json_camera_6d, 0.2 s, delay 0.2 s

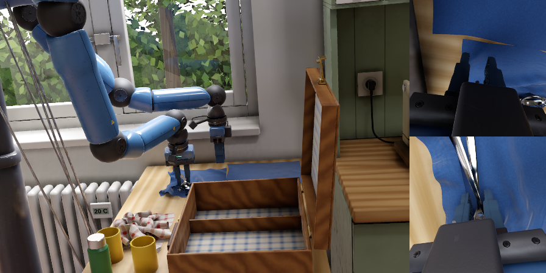R -71 148 1785, 11 89 45, 99 -11 -4, 20. L 55 75 1859, 9 95 29, -11 29 -95, 26. Base. Camera 659, -10 -95 -28
{"right": {"position": [-0.071, 0.148, 1.785], "rotation": [-0.013, -0.448, 0.894, 0.994, -0.105, -0.039], "gripper": 0.020}, "left": {"position": [0.055, 0.075, 1.859], "rotation": [0.990, -0.055, -0.129, -0.107, 0.294, -0.950], "gripper": 0.026}, "base": [0.000, 0.000, 0.000]}

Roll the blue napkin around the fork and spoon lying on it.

{"right": {"position": [-0.075, 0.126, 1.774], "rotation": [0.052, -0.439, 0.897, 0.992, -0.077, -0.096], "gripper": 0.020}, "left": {"position": [0.041, 0.077, 1.860], "rotation": [0.989, -0.063, -0.131, -0.107, 0.294, -0.950], "gripper": 0.034}, "base": [0.000, 0.000, 0.000]}
